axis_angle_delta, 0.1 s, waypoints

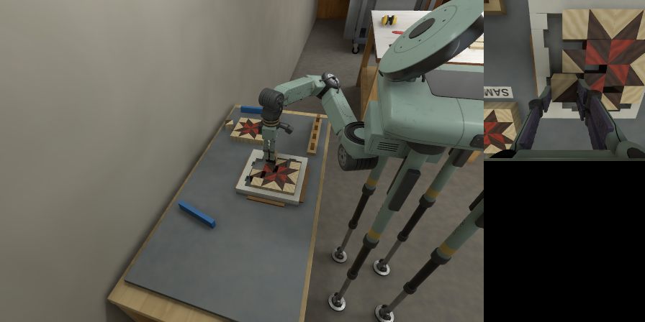R 552 -5 949, 0 0 -100, 0 100 0, 41. Base. Camera 370 783 1647, 27 -68 -68, -95 -31 -7

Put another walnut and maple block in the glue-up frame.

position: -0.4 0.0 -2.8; rotation: 0.17 -0.76 -0.63 0.7; gripper: 3.2
base: 0.0 0.0 0.0
